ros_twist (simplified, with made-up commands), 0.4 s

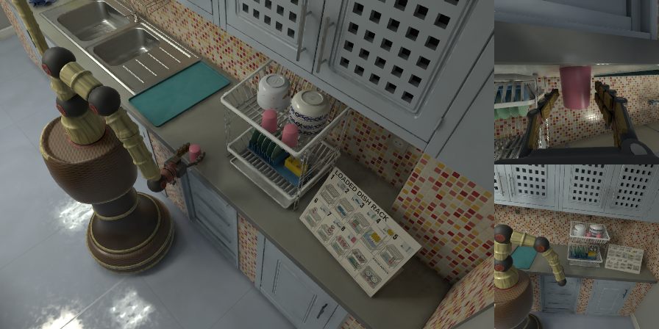R 484 -163 53, 72 65 -24, -67 74 0, 80. Base. Camera 368 -1328 1424, 19 58 -79, 95 -31 0

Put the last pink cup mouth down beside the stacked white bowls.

twist: {linear: {x: 0.002, y: 0.000, z: 0.018}, angular: {x: -0.44, y: 0.49, z: 0.00}}
gripper: {position: 0.080}
cmd_vel: {linear: {x: 0.000, y: 0.000}, angular: {z: 0.000}}
